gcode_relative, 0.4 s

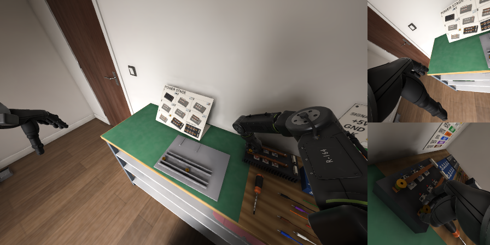R 519 -451 84, -1 0 -100, -47 -88 1, 16, tips 12 25 104, 20 52 106, 4 54 106, -9 35 48, -18 34 44. L 425 332 404, 0 0 -100, -100 0 0, 81, tips 13 10 103, 18 -89 104, 3 -90 105, -11 -90 102, -24 -88 86. Base. Camera 138 -10 665, 75 -10 -65, -13 -99 0

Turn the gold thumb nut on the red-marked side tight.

T1 G91 G1 X-0.9 Y0.6 Z-1.1 A0.3 B-0.1 C44.9 S24.3
T1 M100 (thumb) -0.2 -4.1 0.2
T1 M100 (index) 0.0 3.8 0.1
T1 M100 (middle) 0.0 2.3 0.2
T2 G91 G1 X-0.2 Y0.1 Z0.0
